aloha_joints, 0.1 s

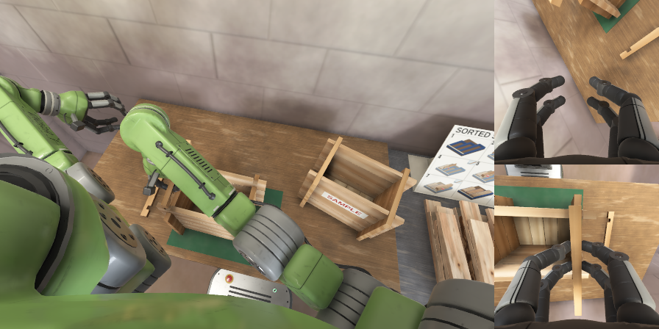R joints -62 16 60 34 52 -133 20, 321 287 260, 0 9 -100, -4 99 9, 8, tips 19 -12 146, 18 12 146, -18 12 146, -18 -12 146. L joints 59 7 75 24 100 -141 -32, 468 507 322, 51 -46 -72, -54 49 -69, 36, tips 18 26 147, 18 -26 147, -18 -26 147, -18 26 146. Torso joints 823. Base. Head 13 60. Camera 97 18 849, 48 11 -87, 22 -97 0
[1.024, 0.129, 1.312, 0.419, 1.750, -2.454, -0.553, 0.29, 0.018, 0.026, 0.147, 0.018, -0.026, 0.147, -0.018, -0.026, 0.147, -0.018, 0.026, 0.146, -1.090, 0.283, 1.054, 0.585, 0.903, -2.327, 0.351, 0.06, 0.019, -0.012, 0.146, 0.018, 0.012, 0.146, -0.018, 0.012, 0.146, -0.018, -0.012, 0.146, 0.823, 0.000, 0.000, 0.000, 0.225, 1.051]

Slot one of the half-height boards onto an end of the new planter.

[1.113, 0.217, 1.242, 0.368, 1.766, -2.465, -0.594, 0.29, 0.018, 0.026, 0.147, 0.018, -0.026, 0.147, -0.018, -0.026, 0.147, -0.018, 0.026, 0.146, -1.148, 0.356, 1.022, 0.482, 0.875, -2.348, 0.478, 0.00, 0.019, 0.020, 0.126, 0.018, -0.033, 0.113, -0.018, -0.031, 0.115, -0.018, 0.030, 0.116, 0.823, 0.000, 0.000, 0.000, 0.224, 1.050]
